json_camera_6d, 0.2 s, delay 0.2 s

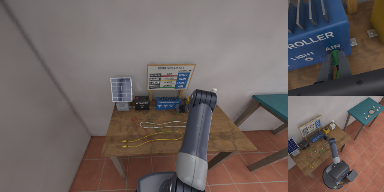R 343 114 980, -2 5 100, 100 -3 2, 13. Base. Camera 754, 0 -78 -62
{"arm": {"position": [0.343, 0.114, 0.980], "rotation": [-0.029, -0.999, 0.045, 0.999, -0.028, 0.025], "gripper": 0.013}, "base": [0.000, 0.000, 0.000]}

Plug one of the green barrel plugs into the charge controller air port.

{"arm": {"position": [0.343, 0.115, 0.979], "rotation": [-0.029, -0.999, 0.044, 0.999, -0.028, 0.026], "gripper": 0.031}, "base": [0.000, 0.000, 0.000]}
